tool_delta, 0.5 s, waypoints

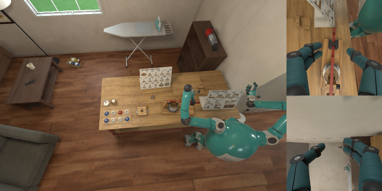R 1161 1082 631, 40 -1 92, 2 100 0, 43, tips 0 -31 146, 12 29 147, -12 29 147. L 540 1135 503, 55 84 -3, -3 -1 -100, 58, tips 0 38 146, 12 -37 147, -12 -37 146. Base. Camera 2351, 1 91 42, 100 -1 0

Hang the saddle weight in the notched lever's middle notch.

done
